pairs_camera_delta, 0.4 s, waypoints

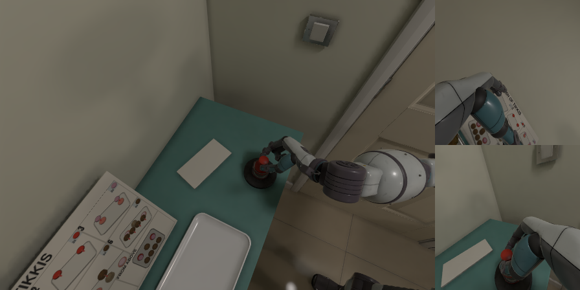R 157 50 734, -64 33 69, 11 -86 51, 14, tips 22 33 153, 24 79 155, 9 56 78. L -179 492 317, -18 -89 42, 98 -12 18, 119, tips 21 13 152, 30 -130 154, 6 -130 154. Base. Camera 767, -4 -51 -86

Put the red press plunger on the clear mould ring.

R: position x=+0 y=+1 z=+2 rotation rx=+0.0 ry=-0.1 rz=+0.0 grip=-13 thumb thumb_x=+2 thumb_y=+18 thumb_z=-5 index index_x=+3 index_y=-18 index_z=-5 middle middle_x=+0 middle_y=+0 middle_z=+0 | L: position x=+0 y=+0 z=+0 | base forward=+0 left=+0 turn_left=+0.0
